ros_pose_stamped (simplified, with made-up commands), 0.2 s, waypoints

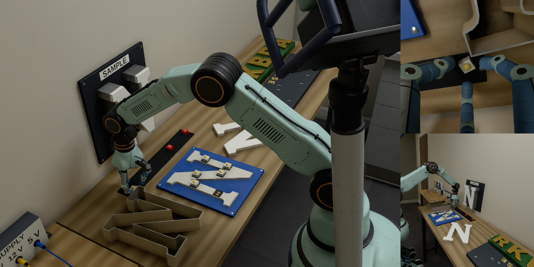R 572 2 885, 0 1 -100, 75 66 1, 38, tips 0 -27 146, 24 14 147, -24 14 147. Base. Camera -49 793 1798, 34 -72 -60, -92 -39 -5
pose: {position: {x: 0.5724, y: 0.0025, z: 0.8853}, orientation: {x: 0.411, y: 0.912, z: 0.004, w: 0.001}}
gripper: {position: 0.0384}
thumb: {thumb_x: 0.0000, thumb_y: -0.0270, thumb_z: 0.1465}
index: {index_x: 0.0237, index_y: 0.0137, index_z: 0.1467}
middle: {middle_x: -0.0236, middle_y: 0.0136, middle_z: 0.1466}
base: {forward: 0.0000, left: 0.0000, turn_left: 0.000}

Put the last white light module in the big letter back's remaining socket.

pose: {position: {x: 0.5730, y: 0.0017, z: 0.8730}, orientation: {x: 0.411, y: 0.912, z: 0.004, w: 0.001}}
gripper: {position: 0.0309}
thumb: {thumb_x: 0.0000, thumb_y: -0.0225, thumb_z: 0.1465}
index: {index_x: 0.0192, index_y: 0.0112, index_z: 0.1467}
middle: {middle_x: -0.0197, middle_y: 0.0111, middle_z: 0.1466}
base: {forward: 0.0000, left: 0.0001, turn_left: 0.000}
